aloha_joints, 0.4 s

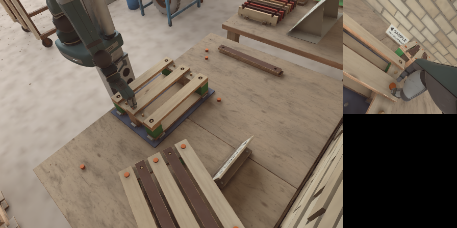R joints -75 32 117 -6 0, 190 525 990, 0 0 -100, 27 96 0, 10, tips 15 29 124, 16 66 125, 7 43 73. Torso joints 729. Base. Camera 574 1150 1738, -45 -45 -77, -59 80 -12
[-1.301, 0.554, 2.040, -0.099, 0.001, 0.11, 0.015, 0.029, 0.124, 0.016, 0.066, 0.125, 0.007, 0.043, 0.073, 0.729, 0.000, 0.000, 0.000]

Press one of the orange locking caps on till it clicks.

[-1.302, 0.548, 2.033, -0.085, 0.002, 0.06, 0.015, 0.032, 0.124, 0.015, 0.062, 0.125, 0.006, 0.044, 0.075, 0.729, 0.000, 0.000, 0.000]
